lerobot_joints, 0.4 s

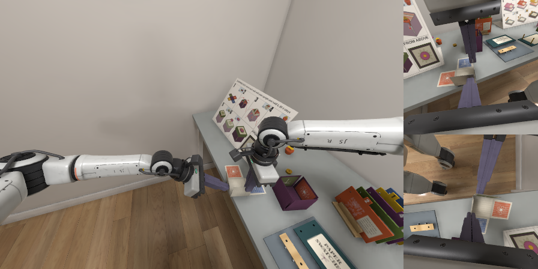R joints 98 33 -110 107 -87 74 -27, 418 -127 847, -2 0 -100, 98 17 -2, 0. L joints 63 41 -91 110 -101 29 -18, 419 -42 829, 14 -77 -62, -98 -18 0, 0. Torso joints 337. Base. Camera 154 11 1314, 75 10 -65, 13 -99 0
{"right_j1.pos": 98.2, "right_j2.pos": 33.0, "right_j3.pos": -110.2, "right_j4.pos": 107.3, "right_j5.pos": -87.1, "right_j6.pos": 73.6, "right_j7.pos": -27.4, "right_grip.pos": 0, "left_j1.pos": 63.0, "left_j2.pos": 41.2, "left_j3.pos": -90.5, "left_j4.pos": 109.7, "left_j5.pos": -101.3, "left_j6.pos": 29.1, "left_j7.pos": -18.2, "left_grip.pos": 0, "t1.pos": 337.0, "forward.pos": 0.0, "left.pos": 0.0, "turn_left.pos": 0.0}

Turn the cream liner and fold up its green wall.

{"right_j1.pos": 98.2, "right_j2.pos": 33.0, "right_j3.pos": -110.2, "right_j4.pos": 107.3, "right_j5.pos": -87.1, "right_j6.pos": 73.5, "right_j7.pos": -27.5, "right_grip.pos": 0, "left_j1.pos": 62.6, "left_j2.pos": 33.8, "left_j3.pos": -90.1, "left_j4.pos": 103.2, "left_j5.pos": -103.1, "left_j6.pos": 29.5, "left_j7.pos": -16.6, "left_grip.pos": 0, "t1.pos": 337.0, "forward.pos": 0.0, "left.pos": 0.0, "turn_left.pos": 0.0}
